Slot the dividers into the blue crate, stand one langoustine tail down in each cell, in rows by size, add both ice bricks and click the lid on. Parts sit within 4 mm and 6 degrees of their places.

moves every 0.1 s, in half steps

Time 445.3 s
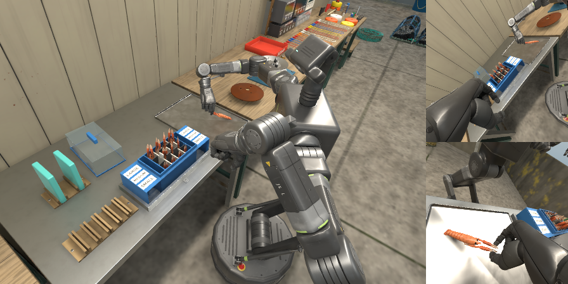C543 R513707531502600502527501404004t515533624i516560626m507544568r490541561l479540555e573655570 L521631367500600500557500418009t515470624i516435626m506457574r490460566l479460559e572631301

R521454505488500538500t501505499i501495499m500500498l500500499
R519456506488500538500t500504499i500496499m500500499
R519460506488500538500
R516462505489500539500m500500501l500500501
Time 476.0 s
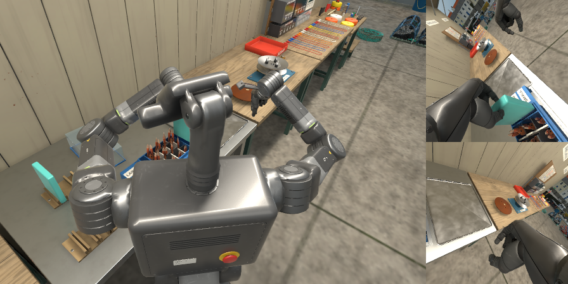C543 R556660471500600500503500600014t515527624i515567625m506544574r490540566l479539559e609647401 L487656456485598510441500419006t515467624i515436625m507455563r490457556l478458551e417644400

L493496495
hold
hold
hold
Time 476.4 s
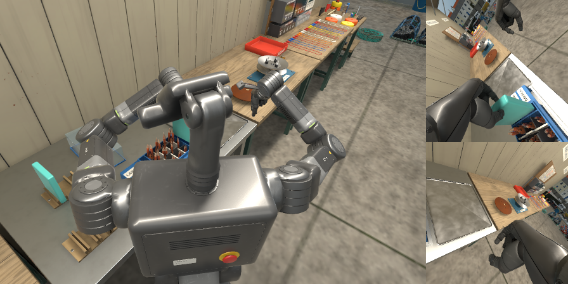C543 R556660471500600500503500600014t515527624i515567625m506544574r490540566l479539559e609647401 L486656456485598510441500419006t515467624i515436625m507455563r490457556l478458551e417644399

hold
L498496496503500501500
L498498496
L498500496503502501500
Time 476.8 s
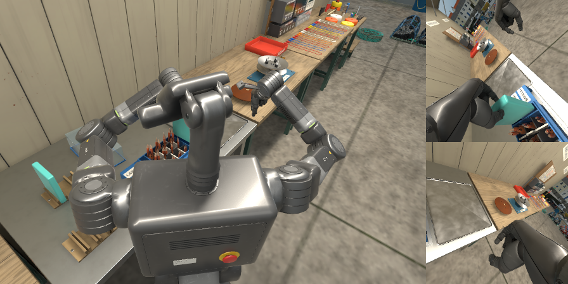C543 R556660471500600500503500600014t515527624i515567625m506544574r490540566l479539559e609647401 L486656456485598511441500419006t515467624i515436625m507455563r490457556l478458551e417644399

L498500496503502501500
hold
L498498496504500503500
L498498496
